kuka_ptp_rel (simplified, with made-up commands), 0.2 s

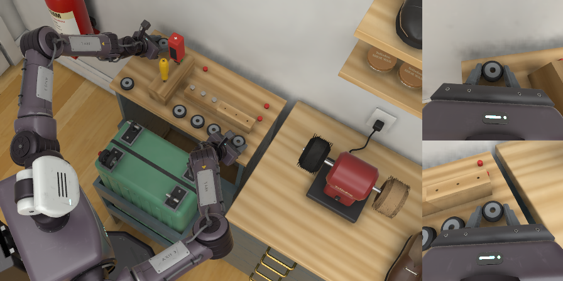R joints 89 0 -118 71 -33 -37 -38, 659 103 877, 77 19 -61, 23 -97 -1, 48. L joints -62 118 9 77 7 -8 -52, 621 587 877, 77 19 -62, 24 -97 0, 49. Torso joints 711. Base. Camera 188 -439 2448, 23 34 -91, 87 -49 3

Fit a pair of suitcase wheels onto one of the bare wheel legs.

R: PTP_REL {A1 0.69, A2 0.68, A3 0.90, A4 1.18, A5 -1.15, A6 0.10, A7 0.41}
R: GRIP(38.6)
L: PTP_REL {A1 2.43, A2 -0.67, A3 -0.84, A4 1.20, A5 -1.07, A6 0.08, A7 -0.40}
L: GRIP(39.1)
